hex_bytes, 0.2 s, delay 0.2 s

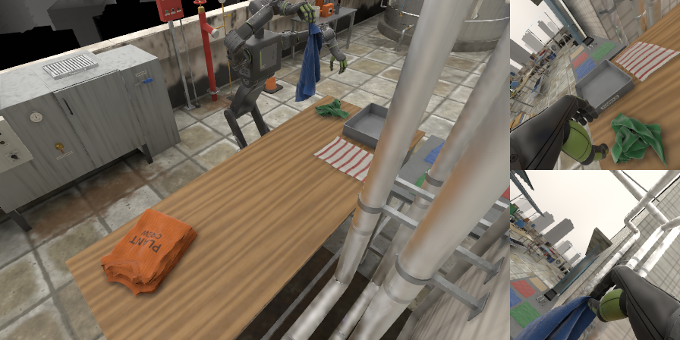R 266 430 1518, 54 63 -56, 57 -76 -30, 0, tips 15 42 123, 16 58 126, 4 56 125, -13 50 122, -28 52 109. L 504 810 1798, 0 100 0, -68 0 74, 50, tips 15 -14 124, 21 -79 125, 4 -79 125, -12 -79 122, -27 -81 110. Base. Camera 1113, -3 68 73, 100 4 0

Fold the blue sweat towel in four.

7E57FA803800800800FFF8008008008008008008008008008008008008008008008147FE7FB8008008007AA80080080080080080080080080080080080080080080080E6C67FA
